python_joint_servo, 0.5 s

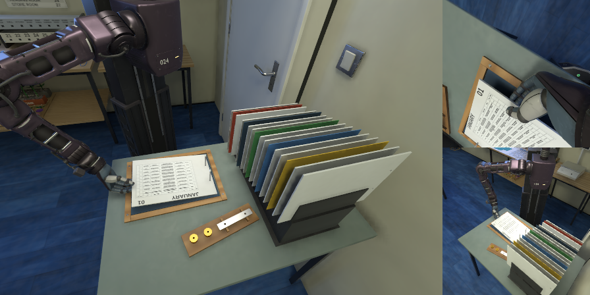R joints -35 87 -51 109 91 32 131, 225 -342 40, 80 56 -22, -8 -27 -96, 11, tips 13 28 104, 18 53 106, 4 51 106, -10 49 102, -23 49 92. Torso joints 739. Base. Camera 703 -518 660, -39 61 -70, 81 59 6
arm.servo_j([-0.614, 1.526, -0.884, 1.907, 1.595, 0.555, 2.282])
arm.gripper.move(0.011)
arm.move_thumb(0.013, 0.028, 0.104)
arm.move_index(0.018, 0.053, 0.106)
arm.move_middle(0.004, 0.051, 0.106)
arm.move_ring(-0.010, 0.049, 0.102)
arm.move_little(-0.023, 0.049, 0.092)
torso.move(0.739)
base.move(0.000, 0.000, 0.000)

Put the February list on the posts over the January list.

arm.servo_j([-0.647, 1.563, -0.917, 1.867, 1.538, 0.601, 2.357])
arm.gripper.move(0.012)
arm.move_index(0.018, 0.052, 0.106)
arm.move_middle(0.004, 0.052, 0.106)
arm.move_ring(-0.010, 0.053, 0.102)
arm.move_little(-0.023, 0.055, 0.092)
base.move(0.000, 0.000, 0.001)
